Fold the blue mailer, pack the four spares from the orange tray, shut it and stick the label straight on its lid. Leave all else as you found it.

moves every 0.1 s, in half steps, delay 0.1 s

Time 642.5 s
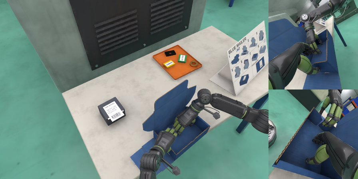C551 R551746373499600500417500444070t516502624i521588626m504588625r488590622l473589609e637711362 L528733349522591534451541423062t515492624i521416626m504415625r488415621l474417611e492715245

Rt499505500i500499500 L584508492495524507500
Rt499504500i501500500 L565504484496516504500
L531500491t502498500
L508500497
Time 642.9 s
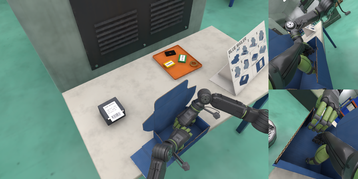C551 R552746374499600500417500444070t516503624i521588625m504588625r488590622l473589609e637711362 L545735350524594525434535433061t513491624i521416626m504415625r488415621l474417611e495716255

Rt499503500
Lt503499500
hold
hold
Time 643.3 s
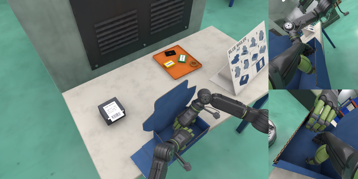C551 R551746374499600500417500444070t516503624i521588625m504589625r488590622l473589609e637711362 L547735349524594524433534434059t514490624i521416626m504415625r488415621l474417611e495716255

L465490509504494498500t502494500i500504500m500505500r500505500l499504498
L429480517506486495500t501494500
Rt499502501 L414472506507482493500i500504500m500505500r500505500
L422468483509480491500i500505500m500504500r500504500
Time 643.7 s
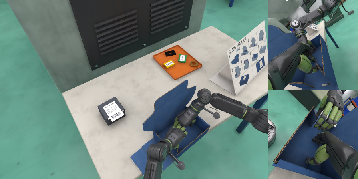C551 R552746374499600500417500444071t516503624i521589625m504589625r488590622l473589609e637711362 L538732351525593528438537431051t515485624i521419626m504420625r488419621l473422609e494716253

L431466452513476491500t500492499
Ri500501500 L441466427515474491500t501481497i500510499m500505499e478480380
L447484413517476490500t500496500i500504500m500502500e489476362
L453504410519482490500t500506501i500499500m499500500e503476361
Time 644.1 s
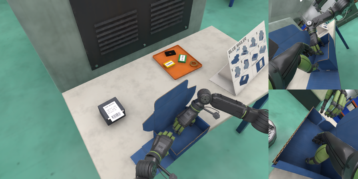C551 R551746373500600500417500444070t516502624i521588625m504588625r488590622l473589609e637711362 L523725340525587542455549425032t516473623i521427625m505424625r488422621l473421609e490713235

L462520419517490490500e513476380
L467526431513494491500t500507501e517478404
L470530439513496493500e522486419
L473538444513496493500
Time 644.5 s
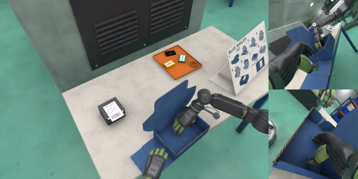C551 R551746373500600501417500444070t516502624i521588625m504588625r488590622l473589609e637711362 L515729323527580554464561429044t515482624i521424626m504423625r488422621l473421609e492707209

L473546448513496493500
L475558452515494492500
L476580462517494492500e577606468
L481586474515494492500e581612488
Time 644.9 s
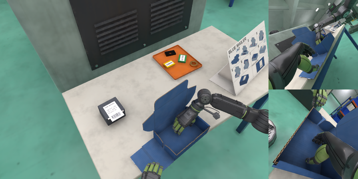C551 R551746373500600501417500444070t516502624i521588625m504588625r488590622l473589609e637711362 L510739312528571564470570435045t515483625i521424626m504423625r488422621l473421609e500712196

L491554489e548564499
hold
hold
hold
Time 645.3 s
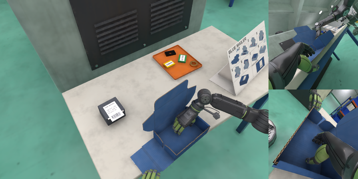C551 R551746373500600501417500444070t516502624i521588625m504588625r488590622l473589609e637711362 L508748310529567569474575439045t515483625i521424626m504423625r488422621l473421609e511727194

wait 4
L490500519
L479500536
L476500544
L480494540
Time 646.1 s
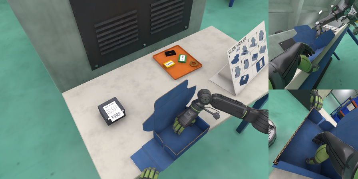C551 R551746373500600501417500444070t516502624i521588625m504588625r488590622l473589609e637711362 L506748313529567568473574439045t515483625i521424626m504423625r488422621l473421609e509728198

L488472525
L497446510500500500500e476472500
L503426508500504500500e470458497
L508414515500506500500e465454507
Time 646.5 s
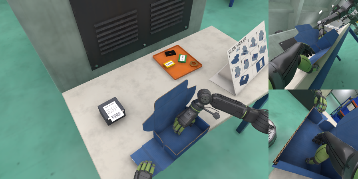C551 R551746373500600501417500444070t516502624i521588625m504588625r488590622l473589609e637711362 L503745319529567568474574439045t515483625i521424626m504423625r488422621l473421609e505727203

L519412528496510502500
L532416541492510503500
L541420548490510505500
L547428552490512505500
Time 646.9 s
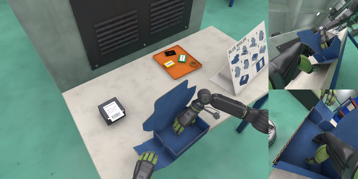C551 R551746373500600501417500444070t516502624i521588625m504588625r488590622l473589609e637711362 L506725324533569564469572438047t515485625i521424626m504423625r488422621l473421609e496717207

L556440557489512507500t499497499
L564452562487512509500
L572466563485510509500
L577480565485508508500
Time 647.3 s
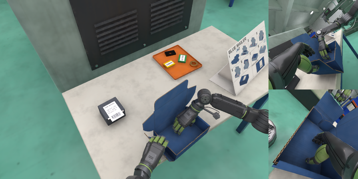C551 R551746373500600501417500444070t516502624i521588625m504588625r488590622l473589609e637711362 L516714334534576556460566436046t515484624i521424626m504423625r488422621l473421609e490711223

L578492563487506507500t500498500
L569498554489504509500
L515500513496496504500e497488512
L457502468504490498500t502497500e492492442
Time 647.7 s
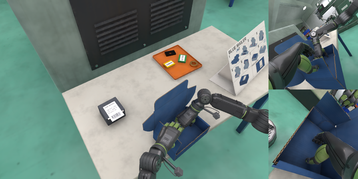C551 R551746373500600501417500444070t516502624i521588625m504588625r488590622l473589609e637711362 L532711346532583545452555432045t514484624i521424626m504423625r488422621l473421609e489709243

L424506443508486495500t502497500e493494404
L420510441510486495500e499492404
L426522445511488493500
L431540450515490492500t501500501
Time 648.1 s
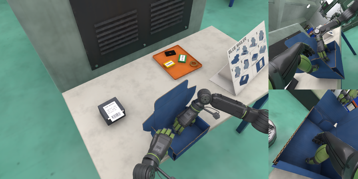C551 R551746373500600501417500444070t516502624i521588625m504588625r488590622l473589609e637711362 L523711340529582549458557429043t515482624i521424626m504423625r488422621l473421609e488707227

L433552452515490492500t500501501
L439554456515492492500t500502500
L461536474510494495500
L487514493504498498500
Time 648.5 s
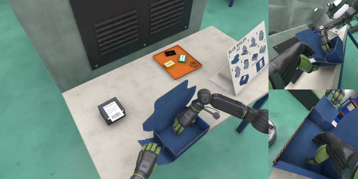C551 R551746373500600501417500444070t516502624i521588625m504588625r488590622l473589609e637711362 L506721327529573562468568434044t515482625i521424626m504423625r488422621l473421609e492710210

hold
hold
hold
hold
